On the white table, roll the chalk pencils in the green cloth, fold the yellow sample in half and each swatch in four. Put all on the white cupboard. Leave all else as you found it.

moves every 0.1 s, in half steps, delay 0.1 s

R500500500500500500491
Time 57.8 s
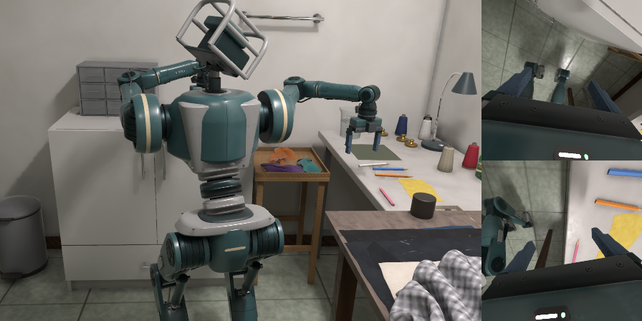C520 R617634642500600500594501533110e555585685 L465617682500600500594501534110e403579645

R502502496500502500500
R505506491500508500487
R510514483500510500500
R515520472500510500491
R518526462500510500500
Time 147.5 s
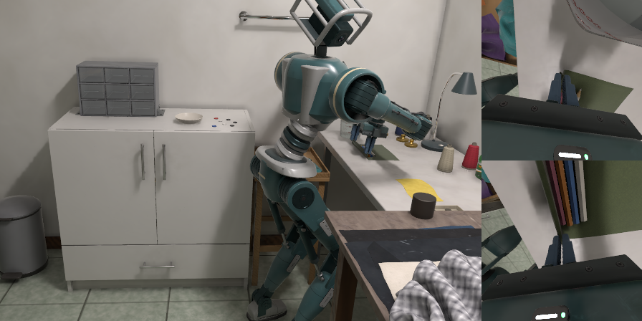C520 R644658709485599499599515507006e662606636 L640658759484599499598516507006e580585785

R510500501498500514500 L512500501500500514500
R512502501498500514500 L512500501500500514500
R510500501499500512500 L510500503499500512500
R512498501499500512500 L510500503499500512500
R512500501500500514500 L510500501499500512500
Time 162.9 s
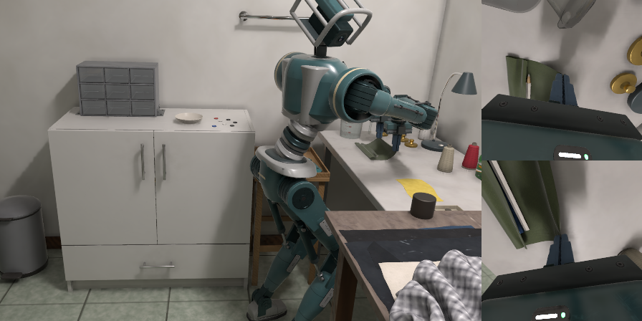C520 R675655711506600500600494507002e666596636 L671653761505600501600495507002e597585777

R486482498501500494500 L486480500499500494500
R484486498501500494500 L486484498501500494500
R484488498499500492500 L486488498501500492500
R486488500499500492500 L486490500499500492500
R484488500501500492500 L484490498499500492500
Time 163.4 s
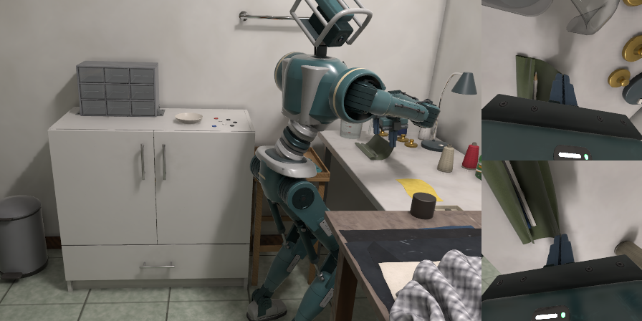C520 R671650710513599500599487507002e667594636 L667649760512599501599488507002e590583781

R484490498501500492500 L482490498501500492500
R482492498501500492500 L482490500501500492500
R482492498501500492500 L482492500501500492500
R480492498499500492500 L482494498501500492500
R482494498499500492500 L480494498499500494500
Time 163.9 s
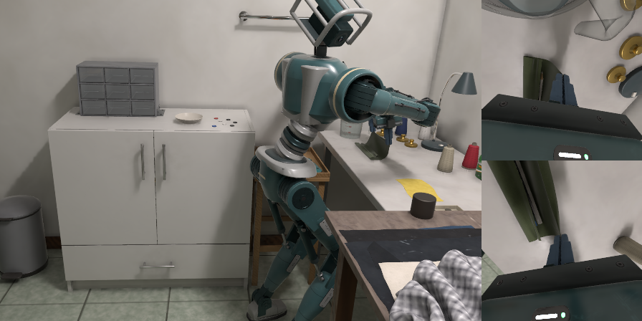C520 R666647710520598501598480507002e667593636 L662646760520598502598480507002e582582784

R482496498501500492500 L480496498499500494500
R480498498501500492500 L482498498501500492500
R482500498501500492500 L482500500501500490500
R482500498501500490500 L482500500501500490500
R482502498501500490500 L482502498501500490500
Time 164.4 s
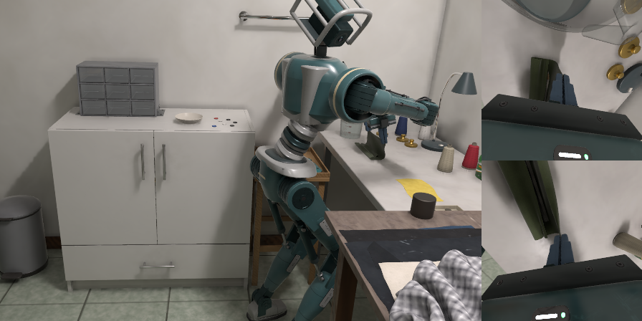C520 R661646710528596502596472507002e667593637 L657645760528596502596472507002e574582787

R482504498499500490500 L482504498501500490500
R482506498499500490500 L482506498501500490500
R482506498501500490500 L482506498501500490500
R482506498501500490500 L482506498501500490500
R482506498501500490500 L482506498501500492500
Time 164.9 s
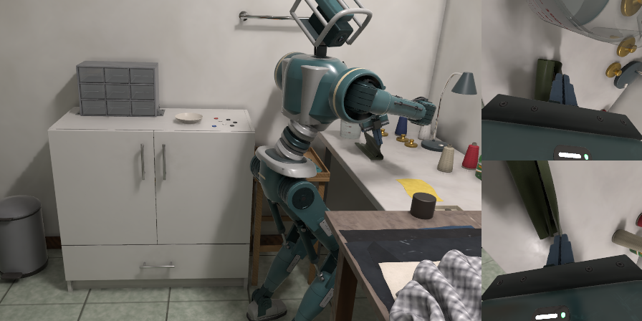C520 R656648709538593502592462507002e666593639 L652647759537593503592463507002e565582788

R482506500501500490500 L482506500501500492500
R484508498501500490500 L484506500501500490500
R484510500501500490500 L482510498499500488500
R484510500501500490500 L484510498501500488500
R484512498501500488500 L484512498501500490500
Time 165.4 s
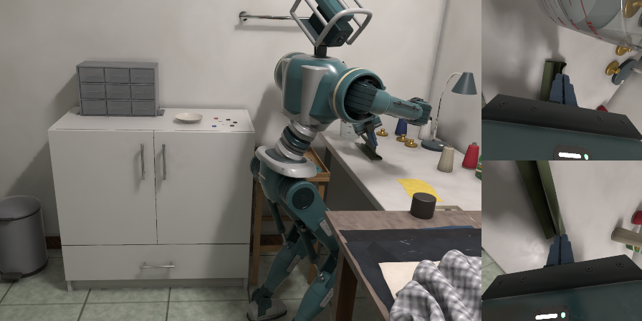C520 R651650709546589503588454506002e663594643 L647649759546589504588454507002e557582789

R484514498501500488500e490500515 L484514498501500490500
R484514498501500490500 L484516500501500488500
R486514500501500490500 L486516498501500488500
R488516499501500488500 L488514497501500488500
R492514499501500488500 L490512499501502490500
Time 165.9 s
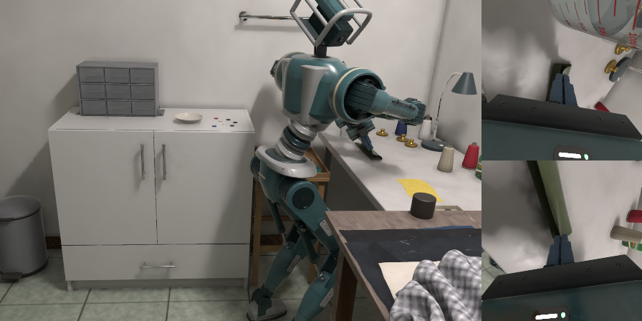C520 R647654709556583504583444506002e660596647 L643653759555583504583444506002e550583788

R492514499501500492500 L492514501501500492500
R494514499501500494500 L494514499499500492500
R496514498501500494500 L494514499499500494500
R496512500501500494500 L494512499501500494500
R496510500499500494500 L496510498501500494500
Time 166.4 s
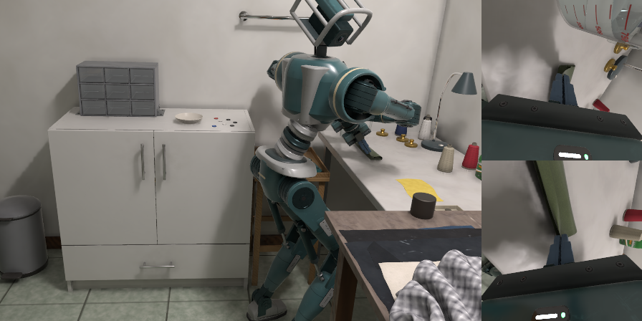C520 R645657709562578504578438505002e658598649 L641656759561579505579438506002e546583788

R498506500499500494500 L498506500499500494500
hold
hold
hold
hold
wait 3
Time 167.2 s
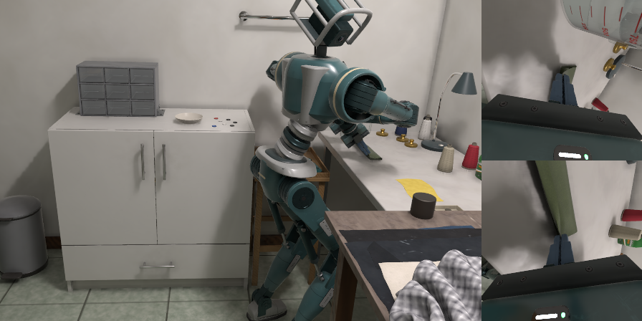C520 R645659709564577504576436506002e656599651 L641657759564577504576436506002e545584788

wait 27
R498502500 L498502500
R496504500 L496504498
R494504499 L494504499
R494504499 L494504501
R494504501 L496504500
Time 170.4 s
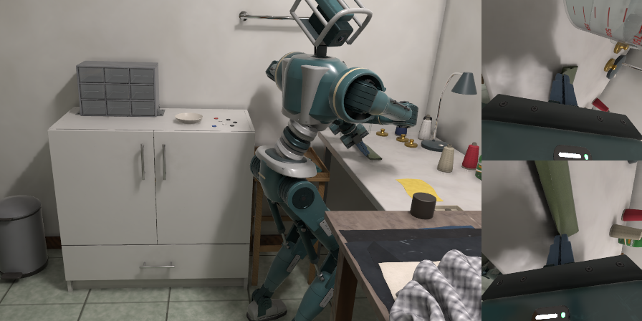C520 R644659709564577504576436506002e656599651 L640658759564577505576436506002e545584788

R496504500 L496504498
hold
hold
L500500500
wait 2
R500500500500500500510 L500500500500500500510
hold
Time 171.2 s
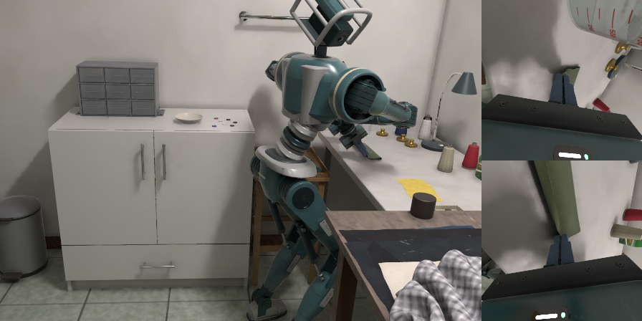C520 R643660709564577504576436506002e655600651 L639659759564577504576436506002e544584788

hold
hold
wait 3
R494500499 L494500501
R488498499 L488498499
R482498498 L482498498
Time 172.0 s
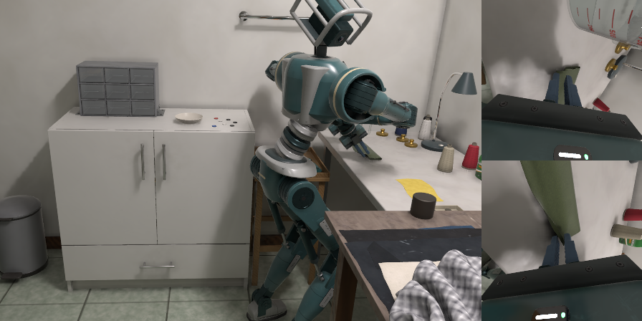C520 R643660709564577504576436506012e655600651 L638659759564577504576436506012e544584788

R477496497 L478496499
R480496498 L480496498
R484496500 L486496500500500502508
R492492497499500508500 L492494499501500510500
R497488494498500518500 L498488498500500518513
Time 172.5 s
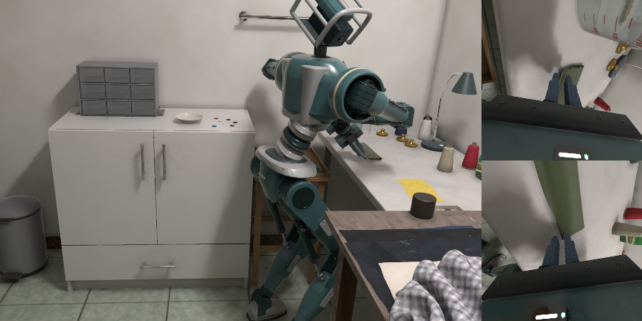C520 R638659708564577504576436506012e653601653 L633658758564577505577436506014e540582787

R503482492499500522500 L503482496499500522500
R505478487499500524500e529484472 L505478493499500522508
R504474483499500522500e531472474 L507474491499500522500
R506474481499500522500e531464474 L509472489499500522507
R508476479497500523500 L511472489499500522500
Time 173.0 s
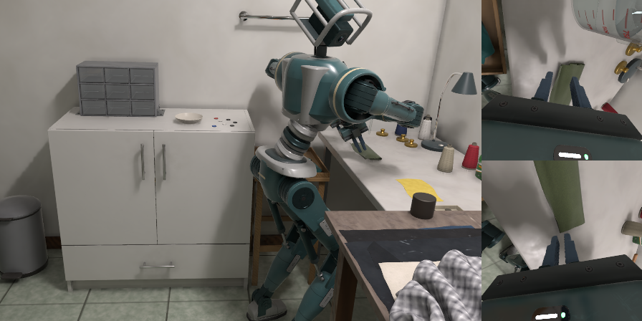C520 R638654705548588503587452506012e660597647 L634653757548588504588452506035e545582788

R510478479497500523503 L510476487499500524508e549494506
R513482472498500520500 L510484487499500524500
R516484464500500516506 L512490484499500522507
R522486451498500514500 L516496480498500518500
R527486442498500514509 L519498478498500514507
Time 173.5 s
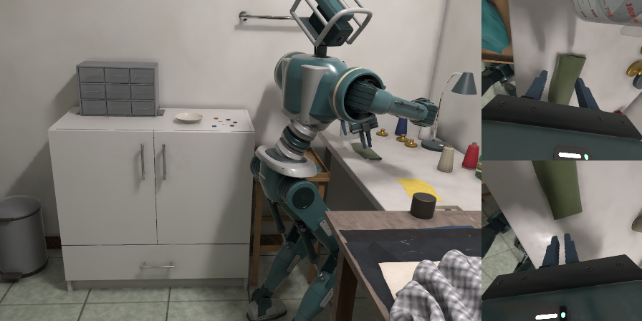C520 R641648698530595502595470507012e667594635 L637647753527596502596473507057e558581789

R531488436498500516500 L523500471500500514500
R532488432498500516503 L526500467500500514507
R532488430498502514500 L530502464499500512500
R530490434498502514503 L528502462499500512507
R527492440500500514500 L526500465500500514500
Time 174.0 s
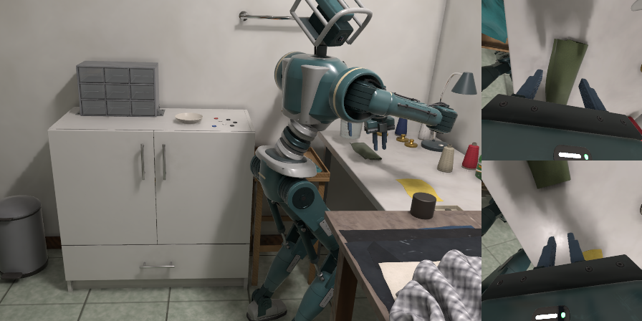C520 R649644680516599501599484507024e674593613 L643647744514599501599486507071e575583786

R522492449500500514503 L523500471500500514507
R516494464498500516500 L516500478499500512500
R507496477498500514500 L510500487497500510500
R503500490499500508500 L505500493499500506500
R502500498
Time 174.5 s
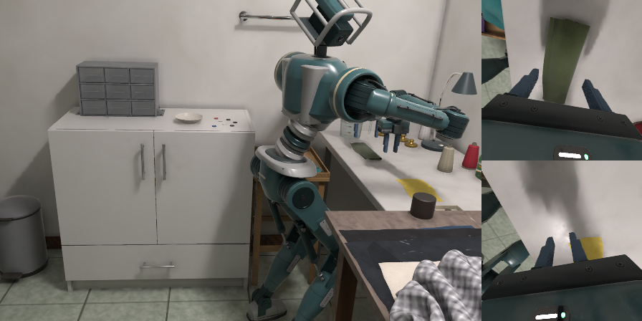C520 R654642668502600500600498507030e674592596 L648647737501600500600499507085e588584782

hold
hold
L502506500500500500494
L506510497
L511516493500500500493e513500494
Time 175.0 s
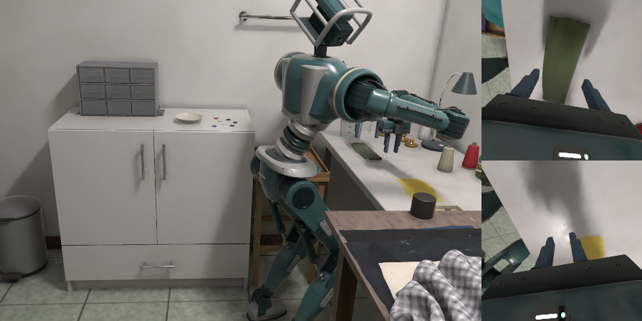C520 R654642668501600500600499507030e674592596 L649648737500600500600500507080e589585781

Re502494500 L513520492500500500493
L511522495500500500493
L507524495500500500495
L504522498
L500520500
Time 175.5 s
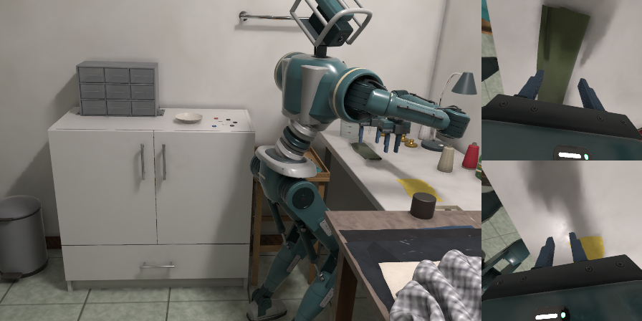C520 R654642668501600500600499507030e674591596 L652653735500600500600500507068e593586779

L498522500
L500524500
L500522500
L500520500
L500518500
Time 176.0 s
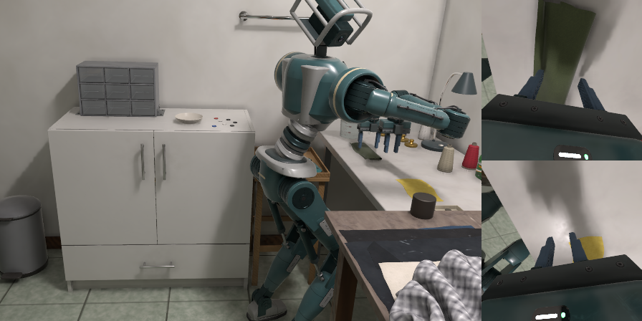C520 R654642668501600500600499507030e674591596 L652659735500600500600500507068e593589779

L500516500
L500512500
L500508500
hold
hold
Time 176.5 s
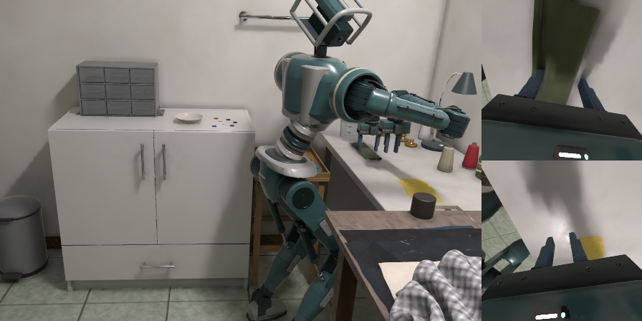C520 R654642668501600500600499507030e674591596 L652663735500600500600500507068e593591778

hold
L500500500500500500496
hold
L500500500500500500496
hold
L500500500500500500496
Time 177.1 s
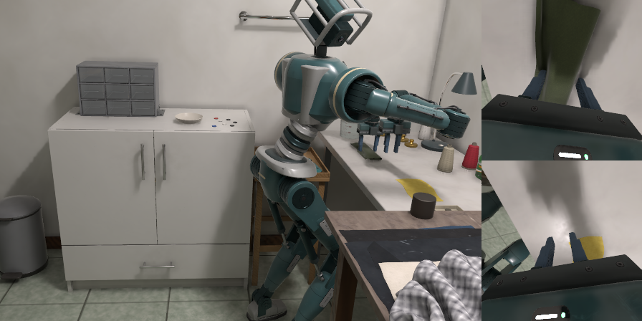C520 R654642668501600500600499507030e674591596 L652663735500600500600500507059e593591778

hold
L500500500500500500496
hold
L500500500500500500496
hold
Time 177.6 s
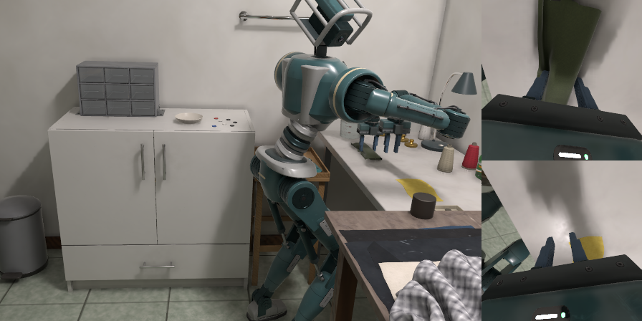C520 R654642668501600500600499507030e674591596 L652663735500600500600500507048e593591778

L500500500500500500496
hold
L500500500500500500496
hold
L500500500500500500496
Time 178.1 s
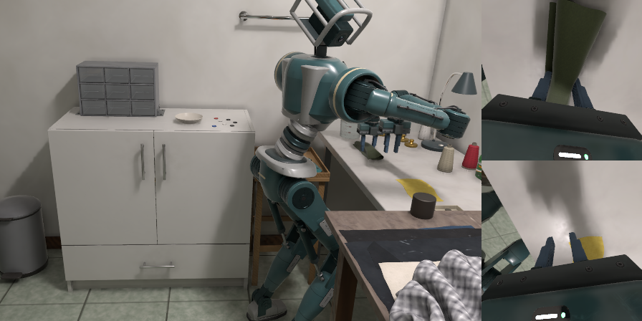C520 R654642668501600500600499507030e674591596 L652663735500600500600500507040e593591778

hold
L500500500500500500496
hold
L500500500500500500496
L500500500500500500496
